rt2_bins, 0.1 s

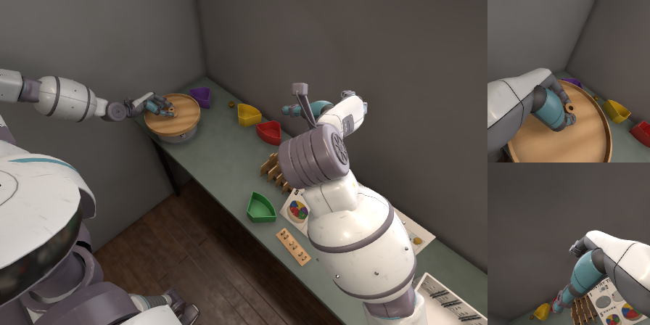R 610 -45 586, 41 74 -54, 88 -48 1, 119, tips 21 -14 152, 30 130 154, 6 130 154. L 547 631 133, 62 -53 -58, -63 -77 3, 10, tips 21 -36 153, 24 -76 155, 9 -56 78. Base. Camera 173 -271 1024, 39 42 -82, 73 -68 -1

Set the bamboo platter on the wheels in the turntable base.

0 128 128 128 128 128 128 0 128 128 128 128 128 128 128 128 128 128 128 128 128 128 128 255 128 128 128 128 128 128 128 128 128 128 128 128
